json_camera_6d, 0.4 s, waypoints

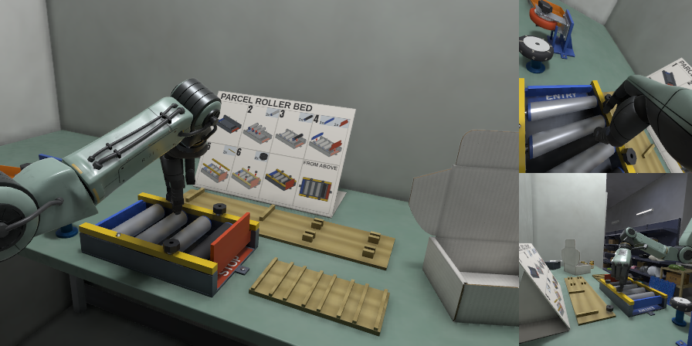R -180 57 884, -5 93 36, -33 -36 87, 21, tips 20 27 148, 20 81 149, 8 52 89, -13 48 80. Camera 1283, 6 -93 -35
{"arm": {"position": [-0.180, 0.057, 0.884], "rotation": [-0.941, 0.073, -0.331, -0.334, -0.357, 0.872], "gripper": 0.021, "thumb": [0.020, 0.027, 0.148], "index": [0.020, 0.081, 0.149], "middle": [0.008, 0.052, 0.089], "ring": [-0.013, 0.048, 0.080]}}

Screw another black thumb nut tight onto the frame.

{"arm": {"position": [-0.186, 0.057, 0.887], "rotation": [-0.940, 0.069, -0.333, -0.336, -0.354, 0.873], "gripper": 0.022, "thumb": [0.020, 0.027, 0.148], "index": [0.019, 0.085, 0.150], "middle": [0.008, 0.052, 0.089], "ring": [-0.013, 0.048, 0.079]}}
